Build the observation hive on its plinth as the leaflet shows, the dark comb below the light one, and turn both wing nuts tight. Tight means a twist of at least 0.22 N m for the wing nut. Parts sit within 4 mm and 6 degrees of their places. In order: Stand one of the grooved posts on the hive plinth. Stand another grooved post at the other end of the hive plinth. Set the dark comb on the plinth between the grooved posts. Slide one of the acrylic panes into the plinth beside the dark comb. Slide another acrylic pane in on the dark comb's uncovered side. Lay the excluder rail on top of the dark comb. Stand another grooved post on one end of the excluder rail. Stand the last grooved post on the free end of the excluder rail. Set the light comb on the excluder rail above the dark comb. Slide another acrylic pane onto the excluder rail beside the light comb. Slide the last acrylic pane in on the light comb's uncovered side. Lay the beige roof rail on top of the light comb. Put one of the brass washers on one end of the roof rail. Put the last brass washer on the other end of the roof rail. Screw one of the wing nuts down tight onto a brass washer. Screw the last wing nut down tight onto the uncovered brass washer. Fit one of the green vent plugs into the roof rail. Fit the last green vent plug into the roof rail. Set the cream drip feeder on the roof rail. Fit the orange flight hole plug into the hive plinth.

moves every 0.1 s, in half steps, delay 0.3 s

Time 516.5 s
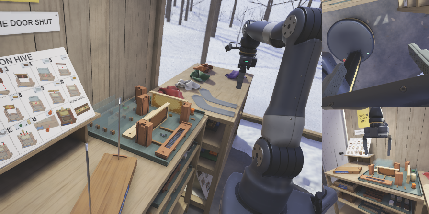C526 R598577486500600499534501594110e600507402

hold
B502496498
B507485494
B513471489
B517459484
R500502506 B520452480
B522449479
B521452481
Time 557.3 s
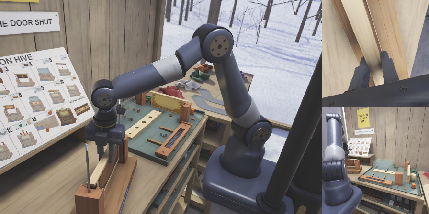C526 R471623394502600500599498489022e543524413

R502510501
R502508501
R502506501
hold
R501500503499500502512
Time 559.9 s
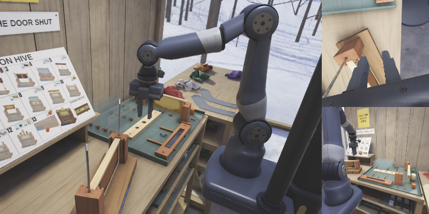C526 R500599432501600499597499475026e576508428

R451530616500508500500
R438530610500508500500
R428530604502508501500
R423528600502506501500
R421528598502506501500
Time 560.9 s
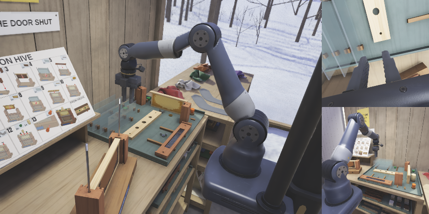C526 R472613491501600499592498461026e545526453

R456532553501504503500
R474526531501502503500
R488514515
hold
R500500500
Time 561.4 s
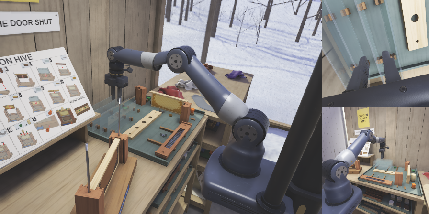C526 R457622511501600499590499457026e529550467

hold
R501502498
R503512497
R505526498
R504540499
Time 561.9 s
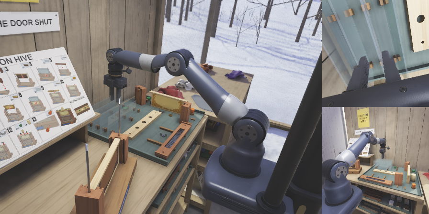C526 R455623512500600499590500457026e528554469

R502544501
R500536500
R500522500
hold
hold
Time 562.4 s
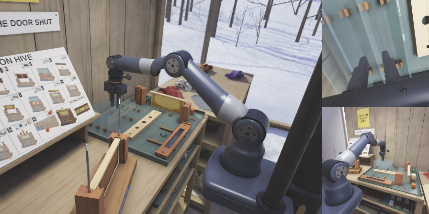C526 R456633512500600499590499457026e527555469

R502498501500502500474
hold
R503498499500500500500
hold
hold
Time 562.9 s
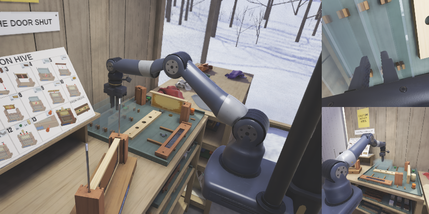C526 R456635512500600499590499456017e526557469

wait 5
R501498498
hold
hold
hold
R503484499
R503468499
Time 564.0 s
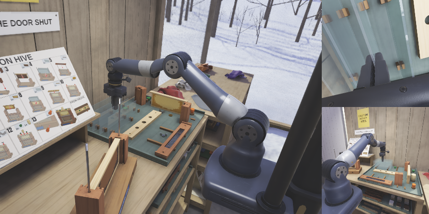C526 R455635511500600499590499456004e526557469

R502456501
R502448501
R503426499
R504404495
R503388486500498500500
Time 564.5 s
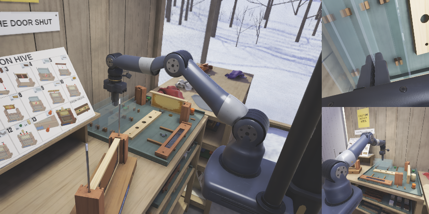C526 R455628511500600499590499456004e527555469

R504384476
R506384460500496500500
R508392441500496500500
R508410422500494500500
R510424404500492500500
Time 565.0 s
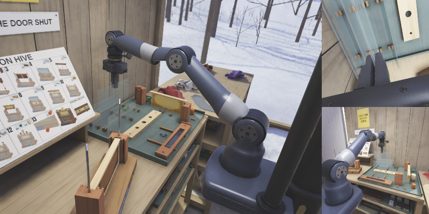C526 R456600508500600500590500457004e529550466

R513444390500490500500
R514462382500490500500
R514476380498490499500
R512484379498490499500
R512492379500490500500
